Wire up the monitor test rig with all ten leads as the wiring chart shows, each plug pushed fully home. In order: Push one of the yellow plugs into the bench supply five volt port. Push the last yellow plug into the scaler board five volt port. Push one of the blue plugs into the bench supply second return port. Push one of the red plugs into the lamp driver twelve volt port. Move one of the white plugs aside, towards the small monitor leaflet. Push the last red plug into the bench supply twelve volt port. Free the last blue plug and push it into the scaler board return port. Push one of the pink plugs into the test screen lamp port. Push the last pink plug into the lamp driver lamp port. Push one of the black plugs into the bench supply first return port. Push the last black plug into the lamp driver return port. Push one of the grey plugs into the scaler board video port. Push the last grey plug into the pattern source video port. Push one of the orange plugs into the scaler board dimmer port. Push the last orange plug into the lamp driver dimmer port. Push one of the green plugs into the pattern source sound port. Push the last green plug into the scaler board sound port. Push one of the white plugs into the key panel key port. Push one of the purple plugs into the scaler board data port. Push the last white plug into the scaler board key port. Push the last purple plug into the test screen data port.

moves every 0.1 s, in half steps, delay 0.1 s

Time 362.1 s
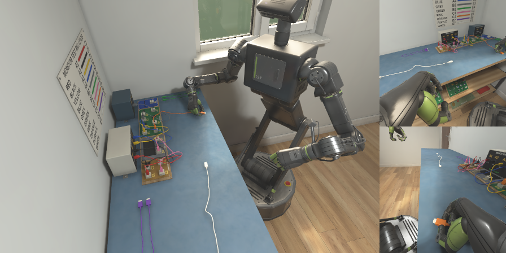C540 R500725545550585482467500406004t518533606i518559608m507543570r490540562l479540555e551692604 L579691414493586550599500514015t517474607i517432608m507456574r490460566l479461560e658688429

Rt501511495i502489494m500500497r500500497l500500498
R500498500t501513494i502487493m500500497l500500498
R500480500t501515493i502485492m500500497r499501497l500501498
R500460500500502500500t501513493i503486492m500500497
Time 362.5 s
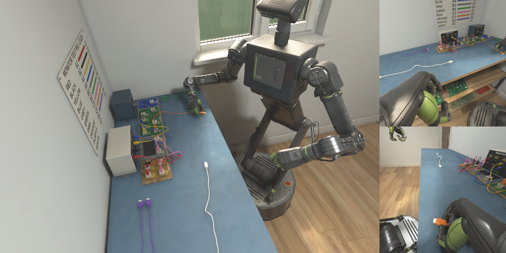C540 R501725545550585482467500406004t518533607i518559608m507543566r491540559l479540553e551692604 L579691414493586550599500514015t517474607i517432608m507456574r490460566l479461560e658688429

R500442500500518500500t500509496i501490495m500501498l500501499
R500434503502534501500t500507497i498493496r500501499l500501499
R502432504500542500500m500501499
R502434504498542499500t501508496i502491495r500502499
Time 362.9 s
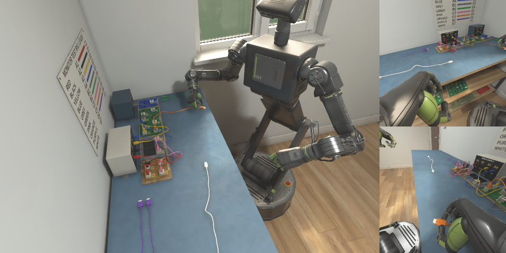C540 R500712545546585475452500412004t517533607i518559609m507544563r490541557l478541551e554691606 L579691414493586550599500514015t517474607i517432608m507456574r490460566l479461560e658688429

R502440501500530497500t501509495i501490494
R498452499t501511494i501489493
R498472499500502500500t501512493i502487492e491500499
Rt501511494i502488493
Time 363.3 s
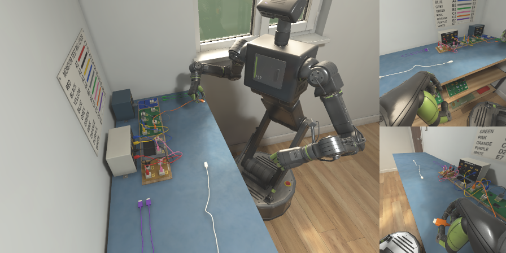C540 R501701545541585467437500422004t517533607i518559609m507545563r490543556l478541551e559690607 L579691414493586550599500514015t517474607i517432608m507456574r490460566l479461560e658688429

Rt501507497i502492496
hold
hold
Rt500507496
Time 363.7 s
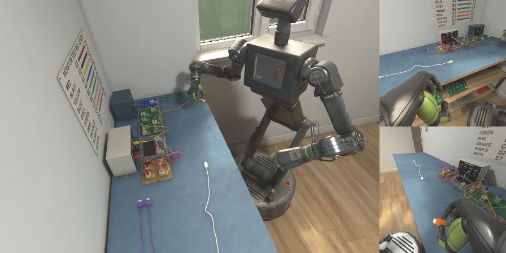C540 R501700545541585467437500422004t517533607i519559609m507545563r490543556l478541551e559690606 L579691414493586550599500514015t517474607i517432608m507456574r490460566l479461560e658688429

hold
hold
R498498496
R496498485
